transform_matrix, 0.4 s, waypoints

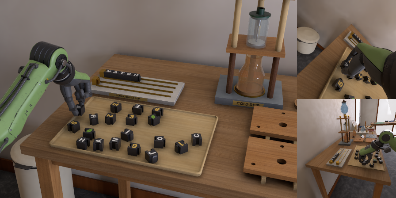R 471 -136 42, 3 -11 -99, 97 25 0, 12, tips 15 28 125, 15 68 125, 6 43 71, -10 41 63. Base. Camera -245 -778 596, 76 44 -49, 50 -87 0
matrix: -0.247 0.968 0.030 0.471 0.962 0.249 -0.115 -0.136 -0.118 0.001 -0.993 0.042; gripper: 0.012; thumb: 0.015 0.028 0.125; index: 0.015 0.068 0.125; middle: 0.006 0.043 0.071; ring: -0.010 0.041 0.063
base: 0.000 0.000 0.000

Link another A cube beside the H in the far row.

matrix: -0.185 0.982 0.022 0.525 0.975 0.187 -0.117 -0.152 -0.119 -0.001 -0.993 0.041; gripper: 0.000; thumb: 0.015 0.033 0.124; index: 0.015 0.063 0.124; middle: 0.006 0.043 0.069; ring: -0.010 0.042 0.061
